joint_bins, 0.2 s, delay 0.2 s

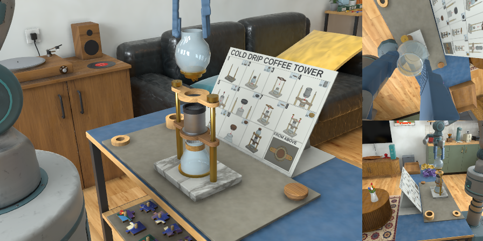R joints -13 15 98 -2 64 139, 536 110 386, 5 -3 -100, 82 -57 5, 51. Torso joints 202. Base. Camera 44 -644 542, 45 80 -39, 86 -50 -4

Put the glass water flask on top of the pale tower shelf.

130 127 132 128 125 126 123 128 128 128 128
